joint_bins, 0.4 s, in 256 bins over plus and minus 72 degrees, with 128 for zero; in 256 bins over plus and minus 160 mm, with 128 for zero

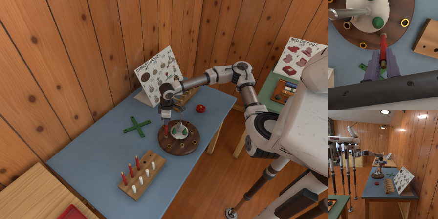R joints 59 102 -96 112 -81 80 22, 699 -28 175, 0 0 -100, -50 87 0, 13. Torso joints 665. Base. Camera 311 548 990, 40 -57 -72, -82 -58 0

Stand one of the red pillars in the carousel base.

128 127 126 128 127 127 128 1 128 128 128 128
